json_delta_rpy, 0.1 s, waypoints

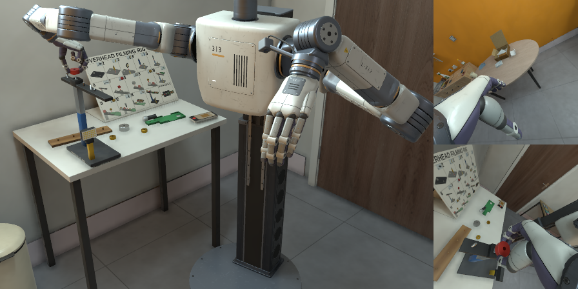R 158 -655 330, 2 2 -100, -88 48 0, 28, tips 15 23 124, 23 66 125, 6 66 126, -10 43 56, -22 42 51. L 520 347 433, 0 0 -100, -100 0 0, 96, tips 15 12 123, 21 -106 124, 4 -106 125, -13 -107 122, -28 -104 102. Base. Camera 1275 678 841, -76 -48 -45, -54 84 0

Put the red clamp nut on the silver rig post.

{"right": {"position": {"x": 0.0, "y": 0.0, "z": -2.0}, "rotation": {"roll": -0.1, "pitch": -0.1, "yaw": -0.2}, "grip": 0.14, "thumb": {"thumb_x": 1.0, "thumb_y": 16.0, "thumb_z": -4.0}, "index": {"index_x": -1.0, "index_y": -6.3, "index_z": -1.8}, "middle": {"middle_x": -0.3, "middle_y": -9.2, "middle_z": -3.2}, "ring": {"ring_x": -0.2, "ring_y": -0.6, "ring_z": 0.3}, "little": {"little_x": 0.5, "little_y": -0.4, "little_z": 0.7}}, "left": {"position": {"x": -0.7, "y": 0.9, "z": 0.4}}, "base": {"forward": 0.1, "left": 0.2, "turn_left": 0.0}}
